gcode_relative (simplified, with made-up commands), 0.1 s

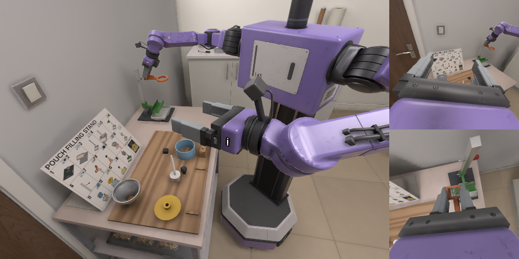R 347 -647 320, 26 -42 -87, -78 -63 7, 28. L 545 80 488, 27 -96 -7, -96 -26 -14, 94. Base. Camera 733 351 710, -45 -65 -62, -79 61 -6

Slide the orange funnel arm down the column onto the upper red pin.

T1 G91 G1 X-1.8 Y-15.0 Z9.4 A-0.1 B-1.0 C0.8 S0.0
